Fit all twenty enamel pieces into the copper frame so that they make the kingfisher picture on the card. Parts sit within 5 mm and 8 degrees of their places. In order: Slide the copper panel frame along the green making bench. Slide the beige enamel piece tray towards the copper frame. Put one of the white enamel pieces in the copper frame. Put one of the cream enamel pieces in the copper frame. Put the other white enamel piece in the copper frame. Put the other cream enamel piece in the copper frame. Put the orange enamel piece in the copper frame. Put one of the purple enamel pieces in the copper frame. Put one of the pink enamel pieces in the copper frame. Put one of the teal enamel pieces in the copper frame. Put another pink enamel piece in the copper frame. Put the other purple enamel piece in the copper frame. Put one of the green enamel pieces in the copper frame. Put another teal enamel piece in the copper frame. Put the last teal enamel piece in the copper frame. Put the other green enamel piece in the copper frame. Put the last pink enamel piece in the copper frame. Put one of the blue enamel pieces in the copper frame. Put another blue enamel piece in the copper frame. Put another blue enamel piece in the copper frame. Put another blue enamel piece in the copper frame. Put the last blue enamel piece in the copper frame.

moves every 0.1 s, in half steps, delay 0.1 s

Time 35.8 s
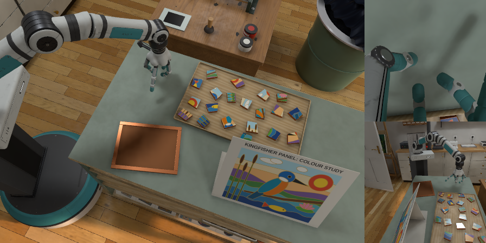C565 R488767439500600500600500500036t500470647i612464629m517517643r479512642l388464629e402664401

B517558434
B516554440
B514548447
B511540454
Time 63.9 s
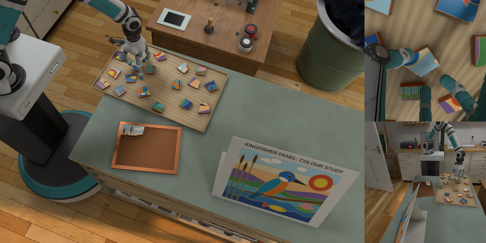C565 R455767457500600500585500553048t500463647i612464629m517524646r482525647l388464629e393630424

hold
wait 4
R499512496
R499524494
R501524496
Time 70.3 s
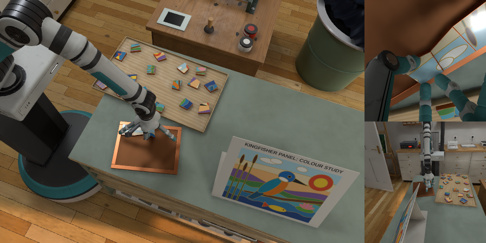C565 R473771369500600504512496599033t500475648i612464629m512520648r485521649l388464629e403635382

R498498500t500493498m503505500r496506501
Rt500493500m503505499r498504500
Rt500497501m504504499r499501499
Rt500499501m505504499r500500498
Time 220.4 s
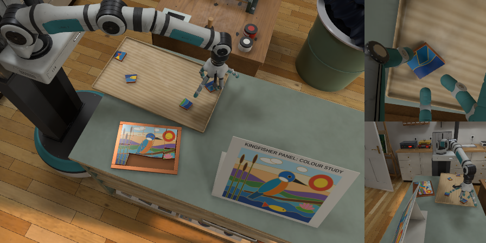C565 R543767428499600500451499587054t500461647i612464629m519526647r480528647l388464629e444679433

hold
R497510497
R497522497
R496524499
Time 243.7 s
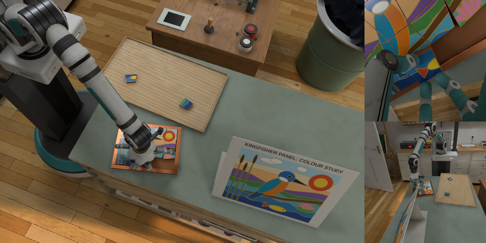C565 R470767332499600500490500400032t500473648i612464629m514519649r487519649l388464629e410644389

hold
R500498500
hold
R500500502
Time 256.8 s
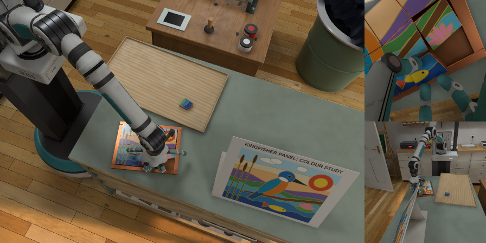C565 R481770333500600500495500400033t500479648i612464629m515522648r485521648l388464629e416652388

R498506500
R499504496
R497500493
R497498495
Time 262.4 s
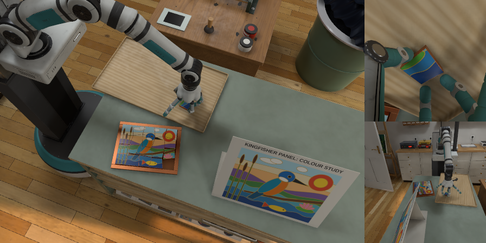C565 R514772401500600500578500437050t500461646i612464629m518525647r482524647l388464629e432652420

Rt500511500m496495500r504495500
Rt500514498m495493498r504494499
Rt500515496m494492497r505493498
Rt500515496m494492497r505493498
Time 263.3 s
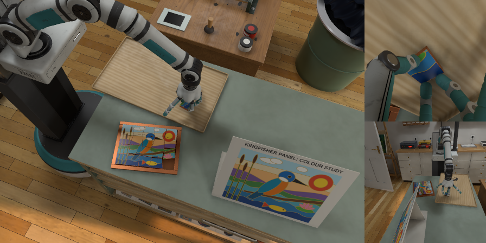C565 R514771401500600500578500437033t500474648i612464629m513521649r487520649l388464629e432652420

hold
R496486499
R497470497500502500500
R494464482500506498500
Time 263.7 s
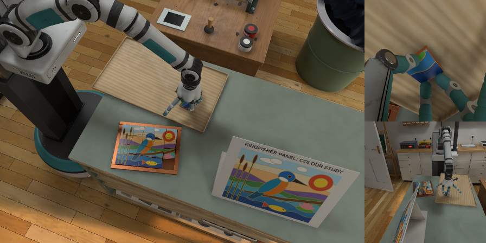C565 R514769401500600500577500436033t500473648i612464629m513520649r487519649l388464629e431650420

R488470462500514500500
R479480429500526500500
R474486401500536500500
R468492384500542500500
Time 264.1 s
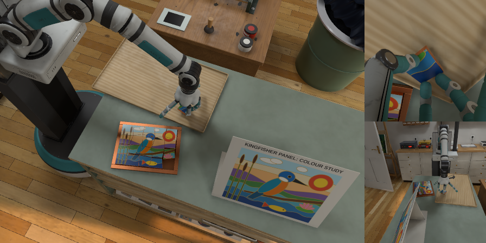C565 R510764387500600500564500423033t500473648i612464629m513520649r487519649l388464629e428648414

R465496377500546500500
R464498374500548500500
R464498374500548500500
R464500372500548500500
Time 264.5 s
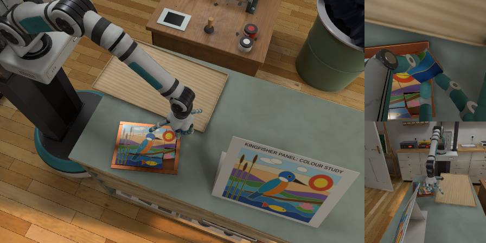C565 R503764359500600501533501405033t500473648i612464629m513520649r487519649l388464629e424652401

R466502375498546500500
R469504386498542500500
R471508403500536500500
R479510431498528500500
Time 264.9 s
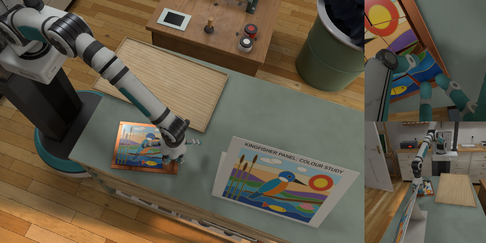C565 R496765334500600501501501400033t500473648i612464629m513520649r487519649l388464629e422660389

R485508458498518500500
R492502482
R497500495
hold
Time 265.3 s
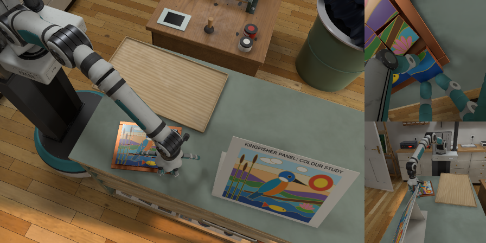C565 R494767328500600500493501400033t500473648i612464629m513520649r487519649l388464629e421663386

hold
hold
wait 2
R499496504
hold
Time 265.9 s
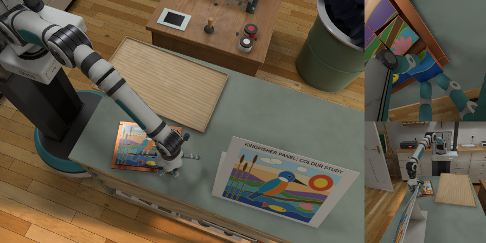C565 R495767328500600500493500400033t500473648i612464629m513520649r487519649l388464629e421663387

hold
hold
R500502502497498503500
R499504504494496507500
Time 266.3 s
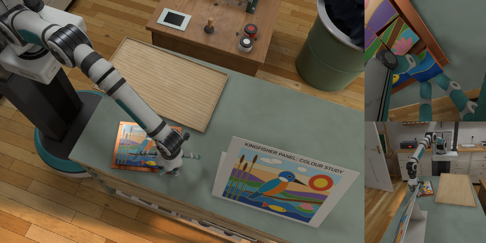C565 R495767329499600499493499400033t500473648i612464629m513520649r487519649l388464629e422663387

R499508504495498505500
R498510501
R495508505
R491504510
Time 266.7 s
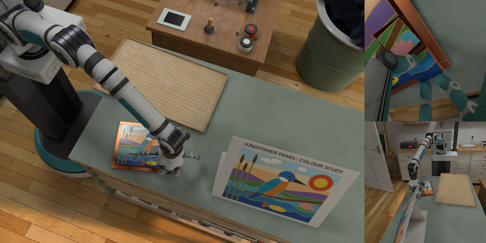C565 R495769329497600497494497400033t500473648i612464629m513520649r487519649l388464629e423664387

R493500513
R493498511
R494498507
R497500503
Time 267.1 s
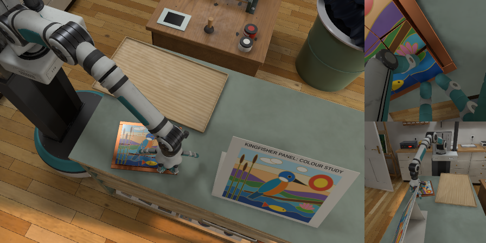C565 R494770331497600497494497400033t500474647i612464629m513520649r487519649l388464629e422662388

R500504502
R500506500
R501504494
R502500492
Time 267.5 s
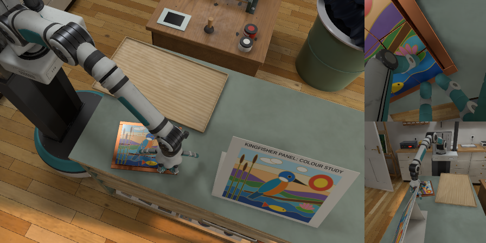C565 R494771331497600497494497400033t500474647i612464629m513520649r487519649l388464629e423662388

R501498494
hold
hold
Rt500490500m500499500r496504500
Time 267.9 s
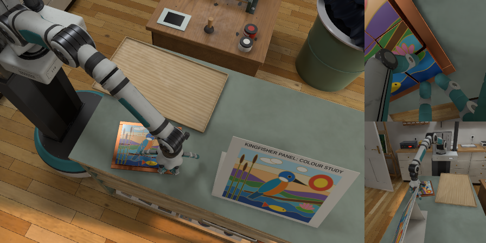C565 R494771331497600497495497400033t500473648i612464629m512520648r487518649l388464629e423664388

Rt500493498m501500500
Rt500493497m500501500r496504500
Rt500493499m501502500r497504499
Rt500497501m502502499r500501498
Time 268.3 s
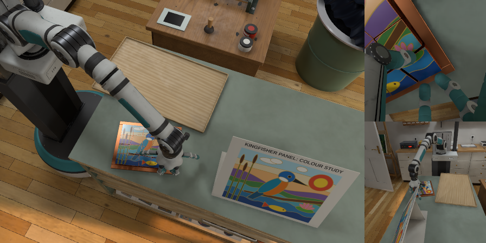C565 R494771330497600497494497400041t500465645i612464629m513520648r483522648l388464629e423664388

Rt500500502r501500499
Rm502501499
Rt500502500r501499500
Rt500503500
Rt500503499
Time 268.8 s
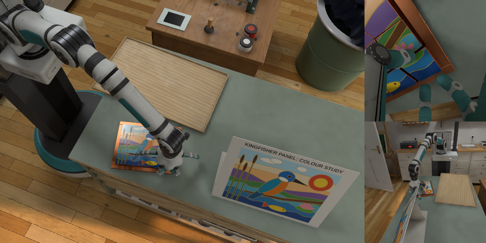C565 R494771330497600497494497400041t500467646i612464629m515521647r484521647l388464629e423664388

Rt500501500
hold
R498496501t500499500
R500484502t500499500
R499472504
R492468517500496500500
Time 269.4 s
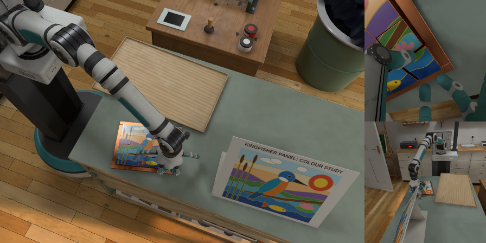C565 R494768331497600497494497400042t500466647i612464629m515521647r484521647l388464629e422662388

R482470533500492500500
R470476559500488500500
R458482583502484500500
R450490599502480500500
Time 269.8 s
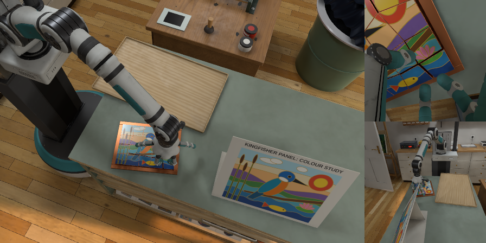C565 R488764343497600497503497400042t500466647i612464629m515521647r484521647l388464629e418648395

R446496607502478500500
R444498610502478500500
R444498610502478500500
R444498610502478500500
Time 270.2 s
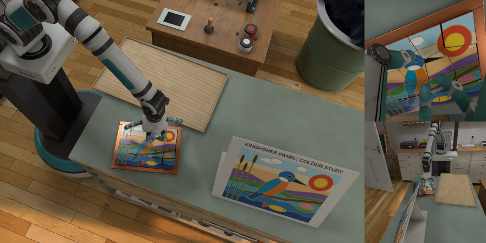C565 R477763367498600497520497402042t500466647i612464629m515521647r484521647l388464629e411633407

R446498609502478500500
R446498609502478500500
R444498608504478501500
R444498608504478501500
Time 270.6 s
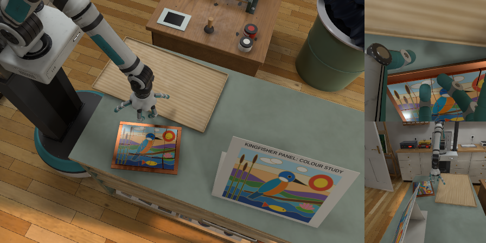C565 R465763391499600497537498407042t500466647i612464629m515521647r484521647l388464629e404624418

R444498608502480500500
R446498609502480500500
R446498609502478500500
R444498608502478500500
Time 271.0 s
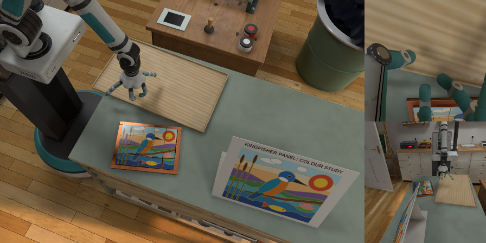C565 R453763416499600497552498414042t500466647i612464629m515521647r484521647l388464629e396617429

R444498608504478501500
R446498607504478501500
R446500607502478500500
R444500608502478500500
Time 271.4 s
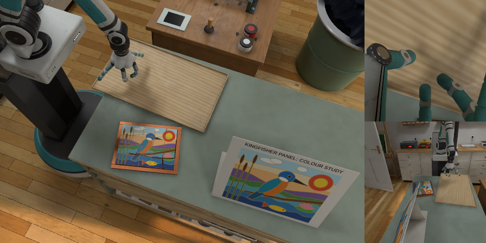C565 R442763440499600498565499424042t500466647i612464629m515521647r484521647l388464629e389614439

R444498608504478501500
R446498609504478499500
R446498609504478499500
R445498610504478501500
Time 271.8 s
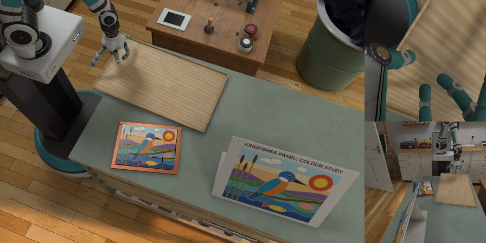C565 R430763464500600498577499437042t500466647i612464629m515521647r484521647l388464629e382612447

R445498610504478501500
R448500609504478501500
R448502607502478500500
R452506600502480500500
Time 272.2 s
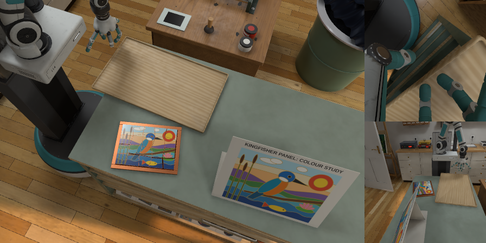C565 R418763488501600498587499451042t500466647i612464629m515521647r484521647l388464629e379613456

R457510587504484501500
R469512563503488503500
R483512539503492503500
R494508519
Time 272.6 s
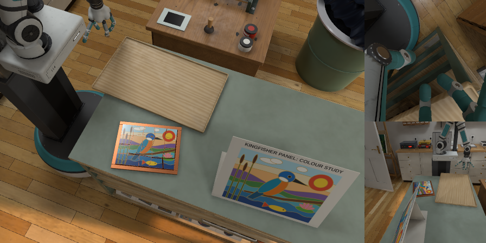C565 R411766502500600499591499460042t500466647i612464629m515521647r484521647l388464629e378614462

R499502506502500500500
R500498500
hold
hold
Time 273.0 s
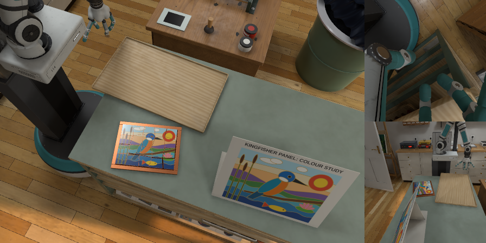C565 R411767503500600500592500460042t500466647i612464629m515521647r484521647l388464629e379615464

hold
R500500498
R501500496
hold
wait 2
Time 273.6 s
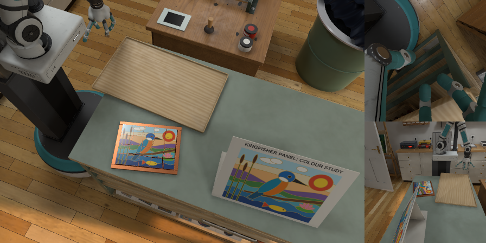C565 R411767503500600500592500460042t500466647i612464629m515521647r484521647l388464629e379615464

B500496500
B500484500
B501469500
B502456499
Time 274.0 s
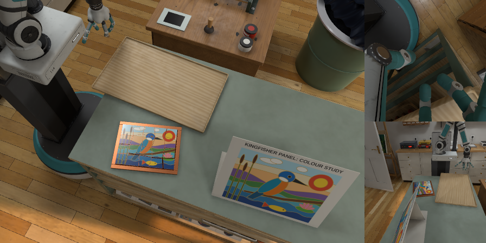C565 R409767497500600500592500460042t500466647i612464629m515521647r484521647l388464629e377615458

R499496494 B502448499
B502448500
B501454500
B501466500
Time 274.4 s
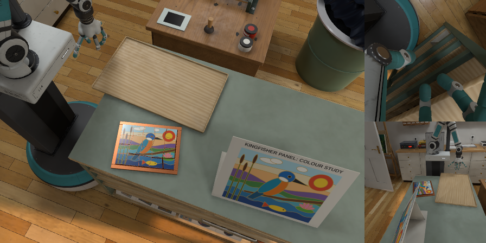C565 R402766475500600500592500460042t500466647i612464629m515521647r484521647l388464629e370615437

B501481500
hold
hold
hold
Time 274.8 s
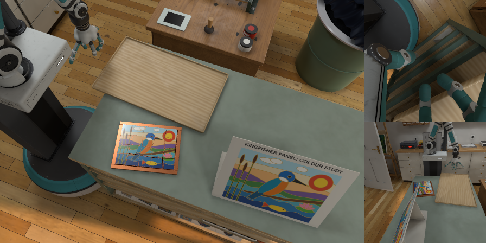C565 R400767471500600500592500460042t500466647i612464629m515521647r484521647l388464629e369615433

hold
hold
hold
hold
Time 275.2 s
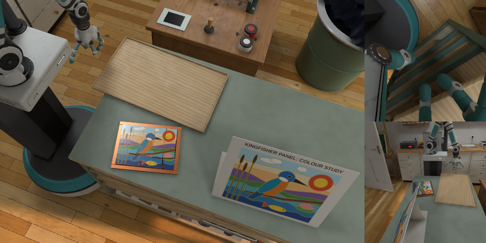C565 R400767471500600500592500460042t500466647i612464629m515521647r484521647l388464629e369615432

hold
Rm503504499r497505499
Rm508511504r492511504
Rm508510504r492511504
Rm508511503r492511503
Rm508511502r492511502
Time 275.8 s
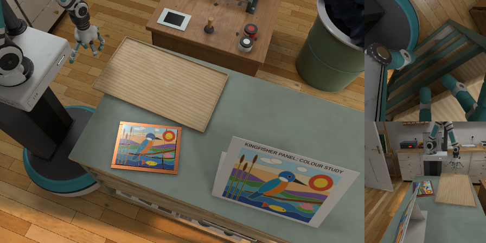C565 R400767471500600500592500460057t500466647i612464629m522530650r477531650l388464629e369615432

Rm508511502r492511502
Rm508511501r492511501
Rm508511500r492511500
Rm508511500r492511500
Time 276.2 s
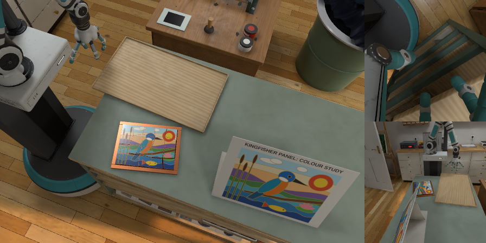C565 R400767471500600500592500460076t500465647i612464629m530541652r469542652l388464629e369615432

Rm508511499r492511499
Rm508511499r492511499
Rm508511498r492511498
R498502500m508511497r492511497
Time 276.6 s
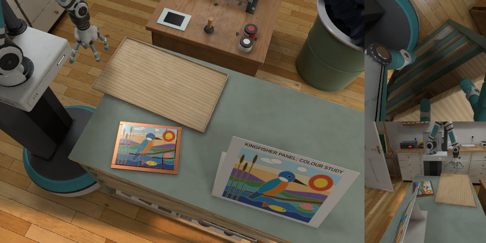C565 R400767471500600500592500460100t500465647i612464629m541556651r459557651l388464629e369615432

R497516503m508511497r492511497
R498532508m507509497r494509497
R499534504m505507498r495506498
R500524500m504505498r496505498
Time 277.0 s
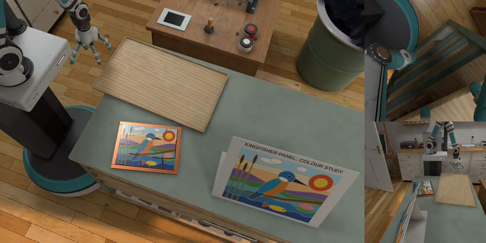C565 R400772473500600500592500460119t500466647i612464629m550568648r450569648l388464629e372618437

R500512498m503504499
hold
hold
R499498498
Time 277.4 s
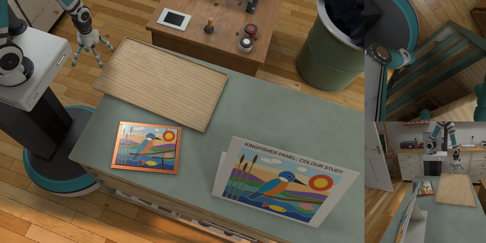C565 R400774472500600500592500460127t500466647i612464629m553573647r447573646l388464629e373619439

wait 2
R505500495
R510500492
R516500491
R523498489
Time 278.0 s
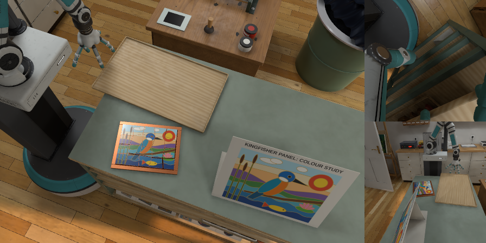C565 R402774472500600500592500460127t500466647i612464629m553573647r447573646l388464629e375619438

R537498484r500501500
R551498477m499503499r500503500
R567500468m499505497r501504499
R582500464m500506497r501505499
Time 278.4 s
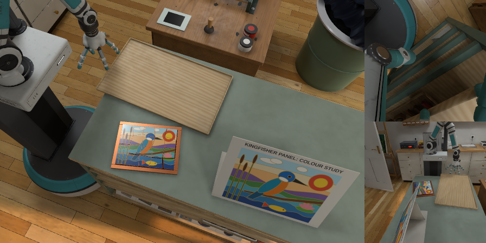C565 R409774469499600500592501460125t500466647i612464629m553571647r447571647l388464629e378620437

R589498461500498500500m500506497r501505498
R592498460m501505498r501505498
R592500460
R592500460m501496502r498499499
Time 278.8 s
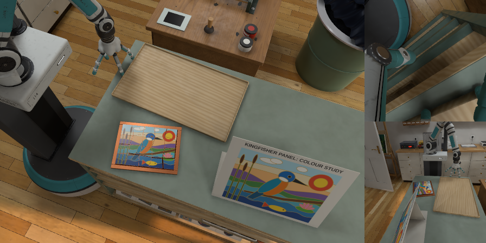C565 R431774459499600501592501461127t500466647i612464629m552575645r449574647l388464629e390624431

R592498460499498498500m501493503r496498499
R592498460m502493503r494498499
R590498459m501496502r495503498
R590498459m500501501r499507499
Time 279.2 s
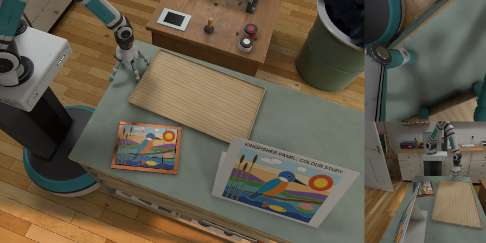C565 R448774452499600500592501461122t500466647i612464629m554569648r446567647l388464629e397627428

R592498460500498498500m498507498r504510498
R591498462m497508497r503511498
R589498461m500506497r503511497
R587498461m501501499r502511496
